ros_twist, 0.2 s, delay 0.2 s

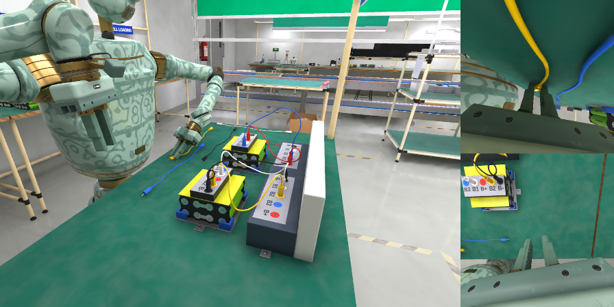R 370 -347 249, 15 3 -99, 19 -98 0, 21. L 250 87 15, -25 -74 -63, 95 -33 0, 13. Base. Camera 752 -695 431, -29 86 -41, 95 32 1

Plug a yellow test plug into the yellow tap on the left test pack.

right_twist: {linear: {x: 0.000, y: 0.000, z: 0.000}, angular: {x: 0.00, y: 0.00, z: 0.00}}
right_gripper: {position: 0.021}
left_twist: {linear: {x: 0.001, y: 0.001, z: 0.031}, angular: {x: 0.00, y: 0.00, z: 0.00}}
left_gripper: {position: 0.000}
cmd_vel: {linear: {x: 0.000, y: 0.000}, angular: {z: 0.00}}
